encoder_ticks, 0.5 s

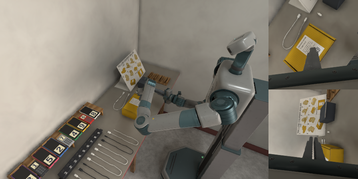R joints -4 7 -41 127 -66 -74 147, 530 -157 168, 91 -38 -17, -16 7 -98, 6. L joints 61 18 -75 105 45 -85 29, 621 -35 128, 36 -21 -91, -74 -66 -14, 0. Torso joints 844. Base. Camera 253 928 1096, 31 -70 -64, -91 -42 2
2003,2130,1577,3489,1299,1204,3716,6,2737,2253,1197,3238,2558,1082,2378,0,844,0,0,2048

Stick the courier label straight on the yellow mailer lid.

2002,2129,1578,3490,1300,1203,3715,75,2745,2396,1245,3378,2623,1055,2362,75,844,0,0,2048
